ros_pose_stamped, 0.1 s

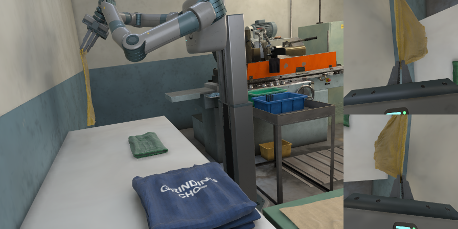R 719 -272 1348, 61 19 -77, 79 -7 61, 6. L 720 -5 1347, 61 -20 -77, -79 -6 -61, 7. Base. Camera 612 1535 1287, -20 -95 -23, -97 23 -11
right_pose: {position: {x: 0.7191, y: -0.2717, z: 1.3477}, orientation: {x: 0.664, y: 0.664, z: 0.304, w: 0.158}}
right_gripper: {position: 0.0058}
left_pose: {position: {x: 0.7203, y: -0.0052, z: 1.3474}, orientation: {x: -0.662, y: 0.668, z: -0.302, w: 0.155}}
left_gripper: {position: 0.0071}
base: {forward: 0.0000, left: 0.0000, turn_left: 0.000}

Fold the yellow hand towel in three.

right_pose: {position: {x: 0.7191, y: -0.2720, z: 1.3478}, orientation: {x: 0.664, y: 0.664, z: 0.304, w: 0.159}}
right_gripper: {position: 0.0074}
left_pose: {position: {x: 0.7203, y: -0.0049, z: 1.3475}, orientation: {x: -0.662, y: 0.668, z: -0.302, w: 0.156}}
left_gripper: {position: 0.0074}
